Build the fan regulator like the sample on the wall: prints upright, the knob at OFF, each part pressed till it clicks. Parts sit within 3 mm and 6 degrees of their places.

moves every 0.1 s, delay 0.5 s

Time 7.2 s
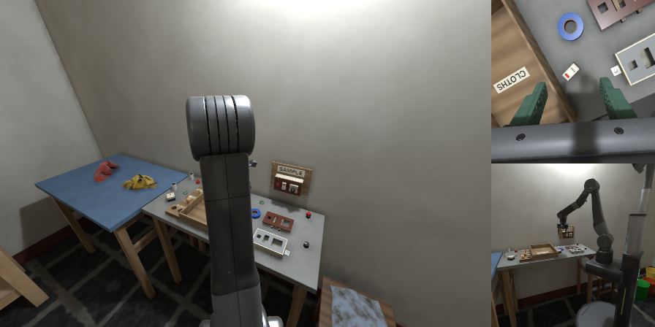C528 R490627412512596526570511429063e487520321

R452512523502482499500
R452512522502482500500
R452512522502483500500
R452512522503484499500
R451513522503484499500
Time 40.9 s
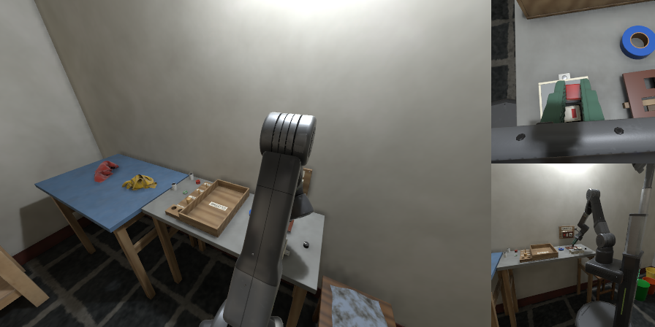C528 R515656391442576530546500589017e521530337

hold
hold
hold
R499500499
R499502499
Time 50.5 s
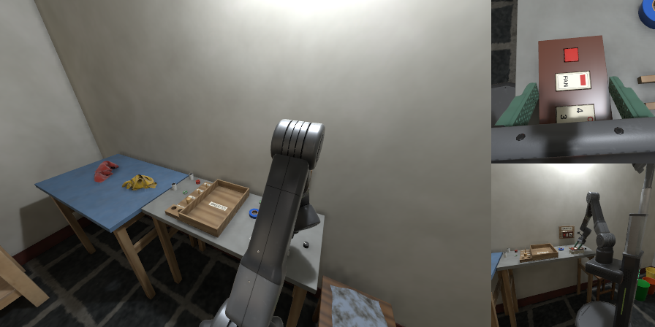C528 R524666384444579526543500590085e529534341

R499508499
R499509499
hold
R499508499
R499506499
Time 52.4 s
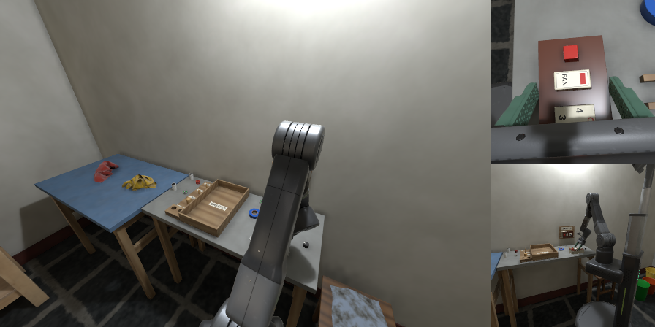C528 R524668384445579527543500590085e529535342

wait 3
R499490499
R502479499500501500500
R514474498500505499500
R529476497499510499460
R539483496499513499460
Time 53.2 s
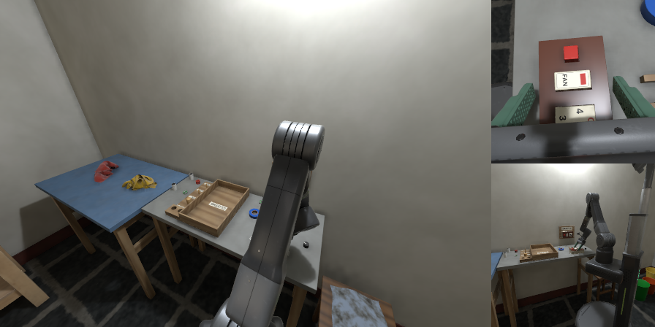C528 R524668384445579527543500590094e529535342

R544492496499515499460
R546497496499516499500
R546500496499515498465
R546502496499514498500
R544504496499514498500
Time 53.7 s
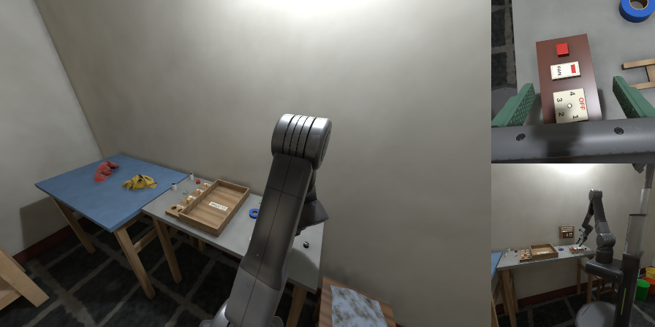C528 R535656383449580533555501584094e529529331

R536507497500512499500
R525509497500508499500
R515509498500504499500
R507507499500502499500
R502504499
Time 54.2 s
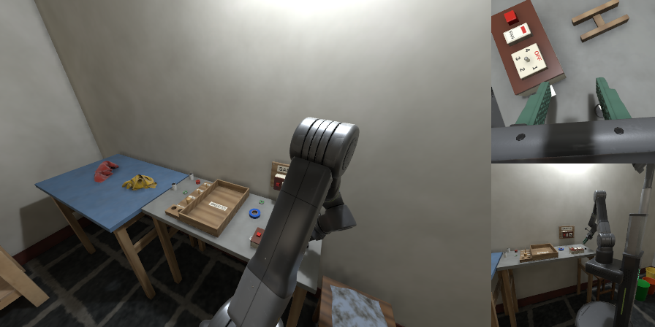C528 R561657381462582544576501565044e539531327

hold
hold
R499500500
R499501501
R499510504
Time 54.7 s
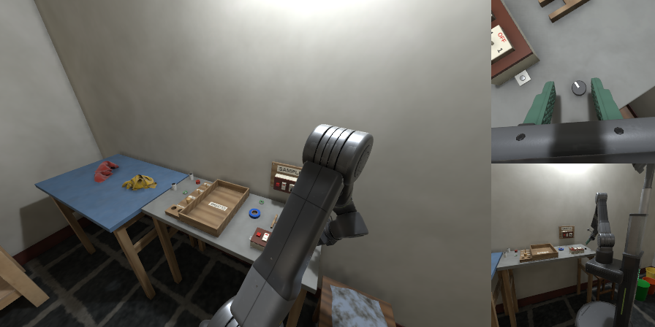C528 R569661381466582547581500558043e544534328

R498519507
R498523507500499500500
R499522505
R499519502
R499514500
R499509499
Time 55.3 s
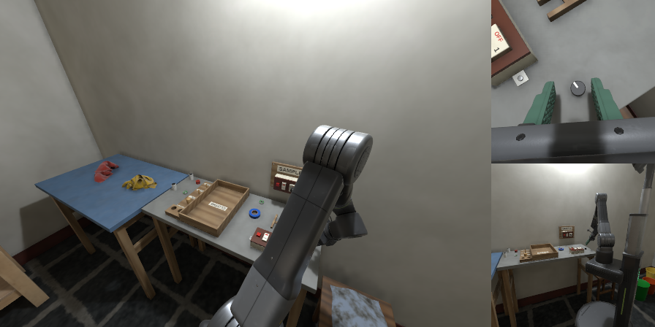C528 R569664382467582547581500558043e546537331

R499505499500500500469
R499502499
R499501499
hold
hold
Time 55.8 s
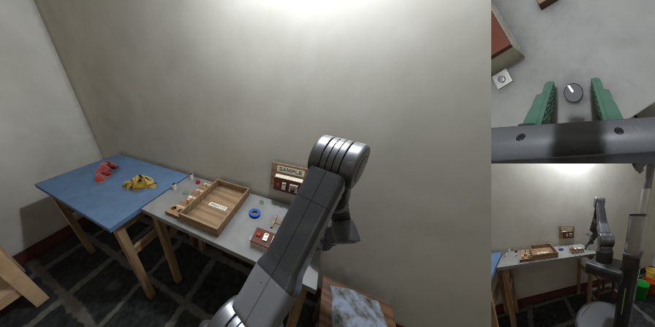C528 R569675384466582546581500559043e551543336

hold
R499488500
R498476500500501500500
R495468499501506500500
R492467499502512501500
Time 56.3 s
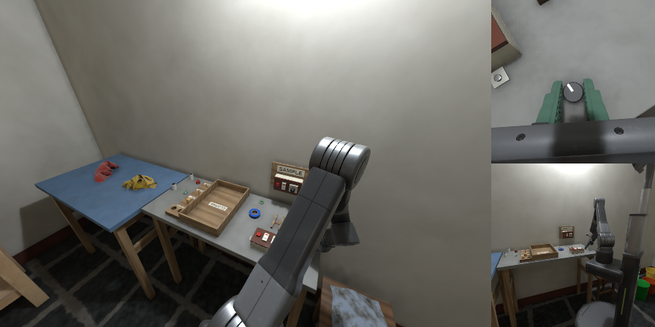C528 R569676384466582546581500559024e552544336

R490473499503516501500
R489482499502518501500
R488488499502518502500
R488490499502518502500
R489493498501518501500
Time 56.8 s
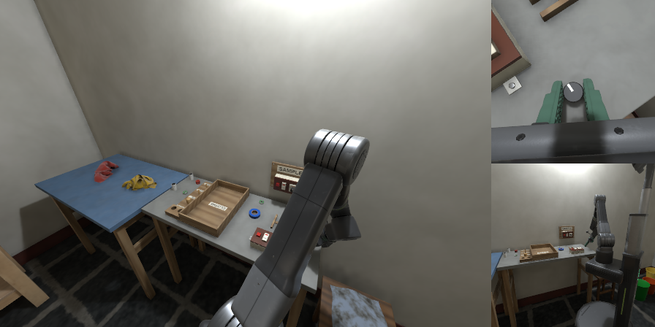C528 R567664384470581550586500551024e544535330

R488494498501518501500
R487496499501518501500
R487498498501518500500
R487499498500517500500
R486499498500517501500
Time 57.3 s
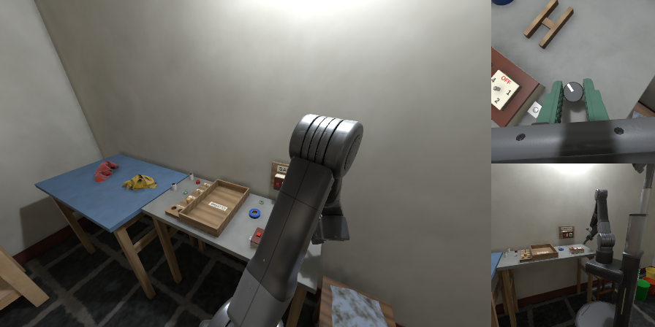C528 R561657384487579560598501519024e534527323

R486499498500518501500
R486500498499518500500
R485500498499518500500
R485499498499518500500
R485500498499517500500
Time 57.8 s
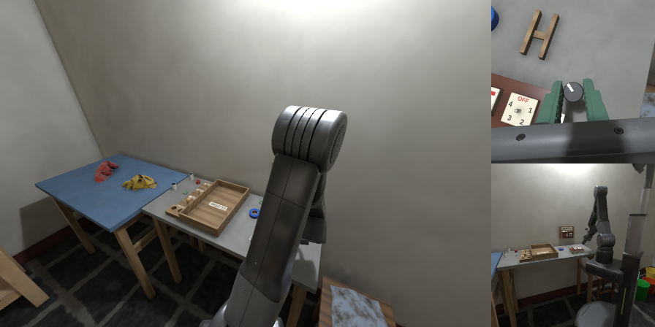C528 R555656383508578562599503484024e525523321

R486500498499517501500
R485500497499517501500
R485500497498517501500
R485501498498518500500
R485502498498518500500
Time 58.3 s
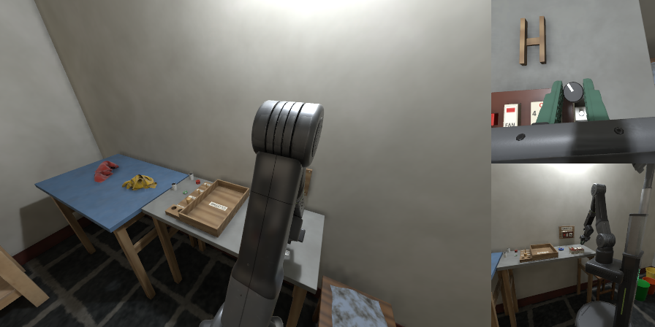C528 R547656382528579554588502452024e516521321

R487502498498515501500
R490502498498511501500
R494503498499507500500
R496504499499505500500
hold
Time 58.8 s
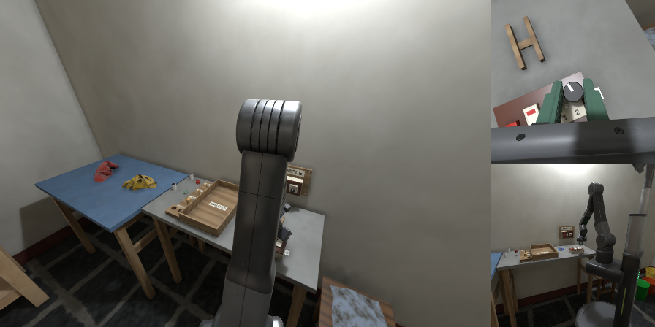C528 R539657381544581540566501425024e509521324

hold
hold
hold
R500500499
hold
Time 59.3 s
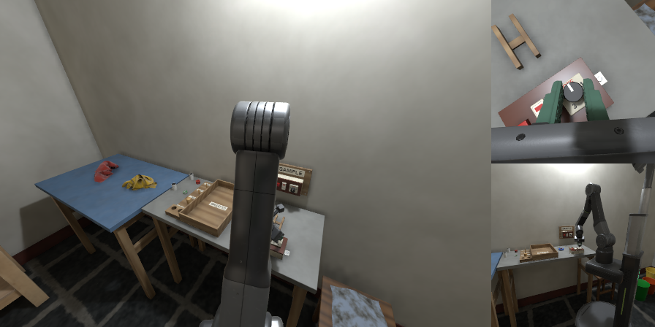C528 R536659380548582531555500417024e507522327

R500500500
R500500500
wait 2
R500500499
R500501499501500500500
R500503498
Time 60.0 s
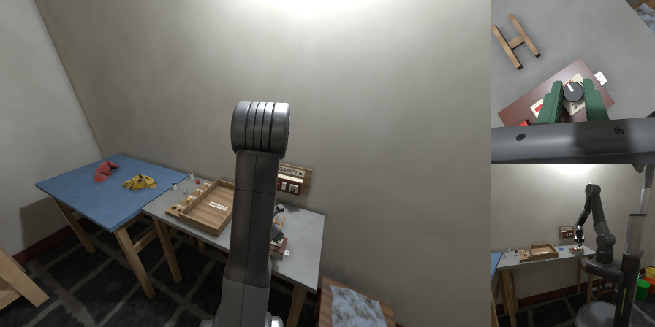C528 R536659380548582531556500417024e507523328

R500504498
R500505499
R500505500
R499505500
R499505499
R500505500
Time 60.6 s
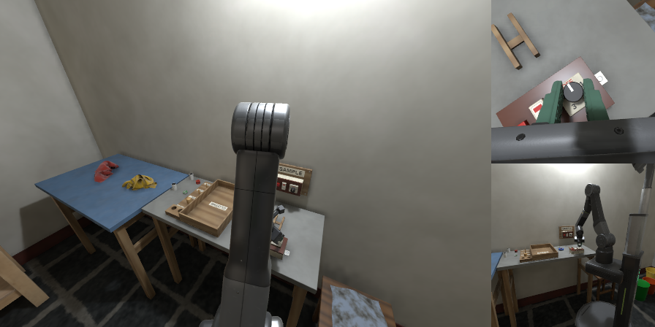C528 R536660380548582532556501417024e507523329

R500505499
R500505499
R500507499
R500509499
hold
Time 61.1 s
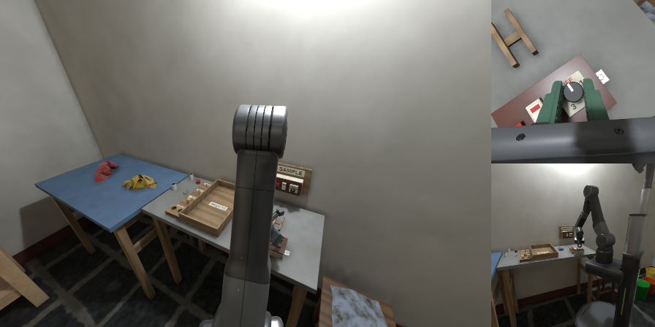C528 R536663380548582532556500417024e507525332

R500507499
R500506499
R500504499
R500501499
R500500499
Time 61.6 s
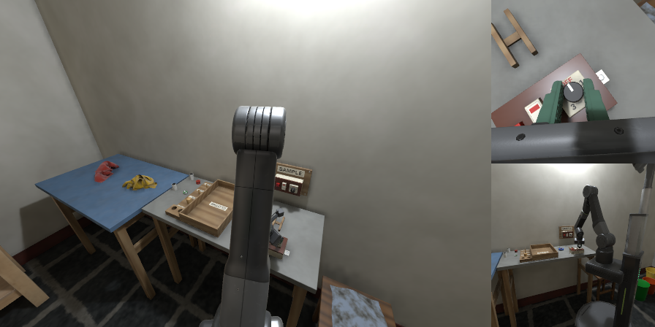C528 R536663381548581533556501417024e507525334

hold
hold
R500500499500500500510
R500501499
hold
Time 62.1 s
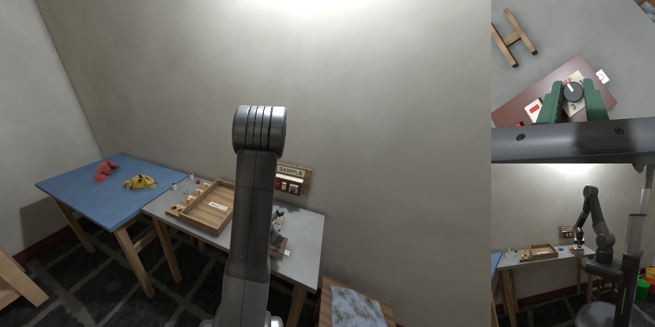C528 R536663380548582532556500417024e507525333

hold
hold
hold
hold
R499492499
R497483498
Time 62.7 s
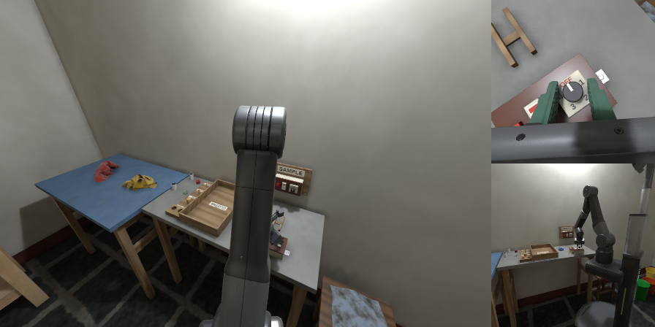C528 R536664380548582532556500417034e507525333

R492473493
R485465489
R478461485
R474462483
R477468484
R483475488
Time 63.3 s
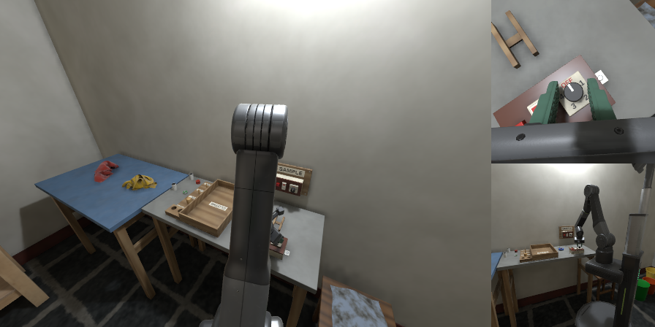C528 R535659379548582532555500417034e505521324

R489484492
R493491495
R497496498
R499499500
hold
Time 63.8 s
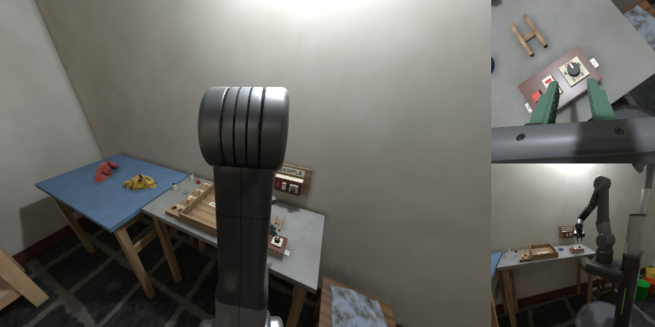C528 R524639372548581533556500417034e499514297

hold
hold
hold
hold
hold
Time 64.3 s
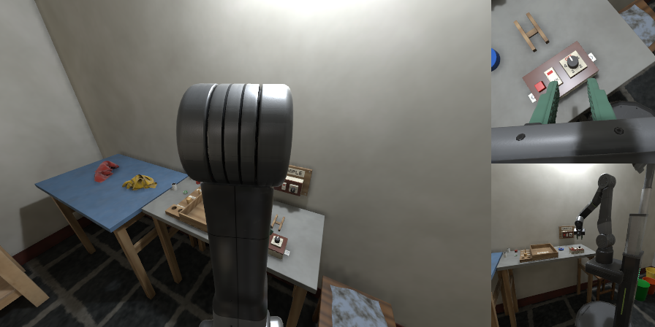C528 R521636370548582532556500417034e498513293

hold
hold
hold
hold
hold
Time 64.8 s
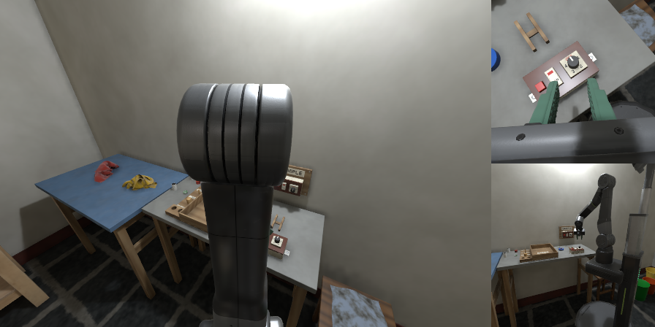C528 R521636370548582532556500417034e498513293

hold
hold
hold
hold
hold
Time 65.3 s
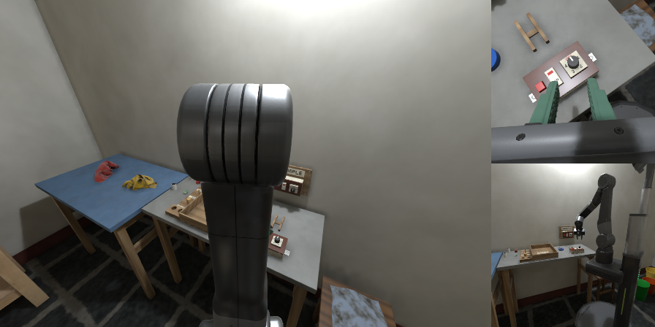C528 R521636370548582532556500417034e498513293

done
